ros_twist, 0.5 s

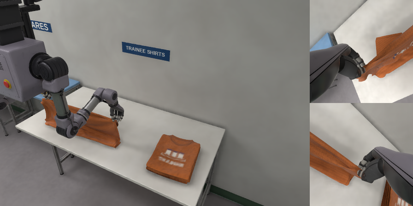R 376 -266 989, -33 -2 -94, 94 5 -33, 0, tips 16 44 121, 22 59 125, 5 58 125, -11 52 122, -29 53 109. L 338 340 1005, -38 0 -92, -92 -1 38, 0, tips 15 -43 122, 21 -58 125, 5 -57 125, -11 -53 122, -29 -53 109. Base. Camera -583 -1060 1900, 76 38 -53, 46 -89 2

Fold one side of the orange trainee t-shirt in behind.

right_twist: {linear: {x: -0.078, y: 0.001, z: 0.065}, angular: {x: -0.01, y: 0.13, z: -0.02}}
right_gripper: {position: 0.000}
right_thumb: {thumb_x: 0.000, thumb_y: 0.000, thumb_z: 0.000}
right_index: {index_x: 0.000, index_y: 0.000, index_z: 0.000}
right_middle: {middle_x: 0.000, middle_y: 0.000, middle_z: 0.000}
right_ring: {ring_x: 0.000, ring_y: 0.000, ring_z: 0.000}
right_little: {little_x: 0.000, little_y: 0.000, little_z: 0.000}
left_twist: {linear: {x: -0.061, y: 0.001, z: 0.053}, angular: {x: 0.00, y: 0.06, z: 0.00}}
left_gripper: {position: 0.000}
left_thumb: {thumb_x: 0.000, thumb_y: 0.000, thumb_z: 0.000}
left_index: {index_x: 0.000, index_y: 0.000, index_z: 0.000}
left_middle: {middle_x: 0.000, middle_y: 0.000, middle_z: 0.000}
left_ring: {ring_x: 0.000, ring_y: 0.000, ring_z: 0.000}
left_little: {little_x: 0.000, little_y: 0.000, little_z: 0.000}
cmd_vel: {linear: {x: 0.000, y: 0.000}, angular: {z: 0.000}}
